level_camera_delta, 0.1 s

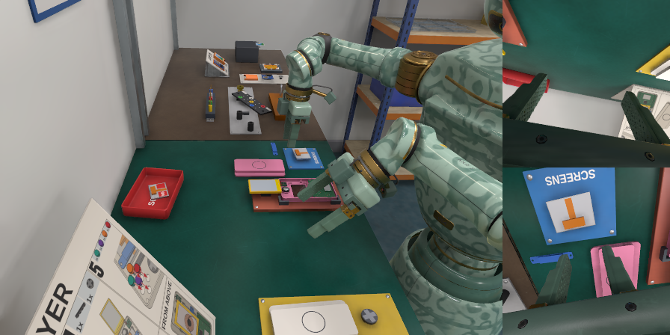R 125 469 849, -7 100 -2, 16 -1 -99, 39. L 130 434 506, -70 71 -5, 7 0 -100, 92. Base. Camera 1338, 2 56 83, 100 -4 0

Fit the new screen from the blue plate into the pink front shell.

R527511514501502493500 L500500500 B500500500
